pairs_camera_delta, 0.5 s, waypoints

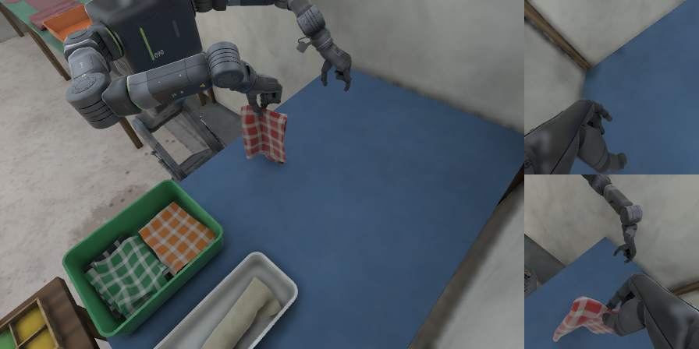R 4 -180 799, 12 61 78, 66 -64 40, 0, tips 14 32 124, 17 48 124, 7 44 65, -10 42 57, -22 41 52. L 257 -311 1008, 12 61 78, -84 -36 40, 42, tips 15 -8 124, 15 -86 125, 6 -44 74, -10 -41 66, -21 -39 59. Base. Camera 740, -12 -61 -79

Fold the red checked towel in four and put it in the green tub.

R: position x=-13 y=+2 z=-3 rotation rx=+0.3 ry=+1.3 rz=+1.9 thumb thumb_x=+1 thumb_y=+9 thumb_z=-2 index index_x=+1 index_y=-8 index_z=-3 middle middle_x=+0 middle_y=+0 middle_z=+0 ring ring_x=+0 ring_y=+0 ring_z=+0 little little_x=+0 little_y=+0 little_z=+0 | L: position x=+0 y=+0 z=+0 rotation rx=+0.1 ry=-0.1 rz=+0.0 grip=+1 thumb thumb_x=+0 thumb_y=+0 thumb_z=+0 middle middle_x=+0 middle_y=+1 middle_z=-1 ring ring_x=+0 ring_y=+0 ring_z=+0 little little_x=+0 little_y=+0 little_z=+0 | base forward=+0 left=+0 turn_left=+0.0
